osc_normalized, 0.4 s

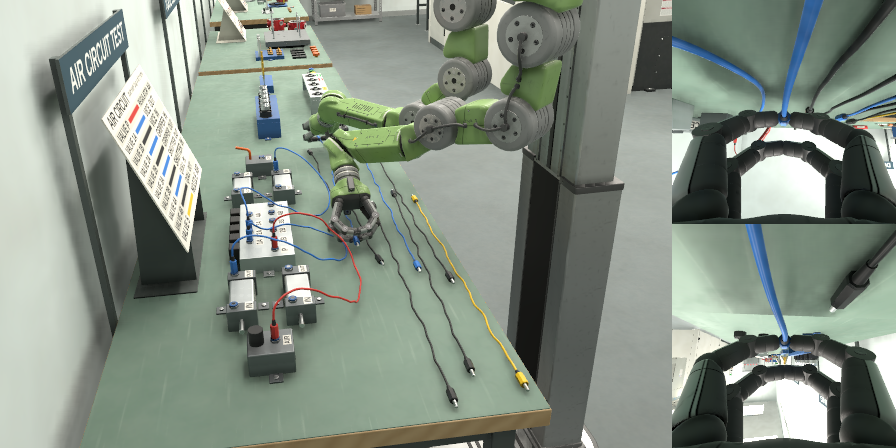R 382 -715 43, 10 -81 -58, 99 12 0, 7, tips 19 -11 130, 18 13 131, -18 5 131, -18 -4 131. L 392 35 37, 2 82 -57, -100 2 0, 8, tips 18 11 130, 18 -12 130, -18 -5 131, -18 5 131. Base. Camera 613 1318 709, -12 -89 -44, -99 15 -4

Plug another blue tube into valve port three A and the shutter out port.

[0.265, 0.301, 0.331, 0.428, 0.011, -0.039, 1.00, 0.000, 0.000, 0.000, 0.000, 0.000, 0.000, 0.000, 0.000, 0.000, 0.000, 0.000, 0.000, 0.110, 0.010, 0.176, -0.169, -0.019, 0.031, 1.00, 0.000, 0.000, 0.000, 0.000, 0.000, 0.000, 0.000, 0.000, 0.000, 0.000, 0.000, 0.000, 0.000, 0.000, 0.000]
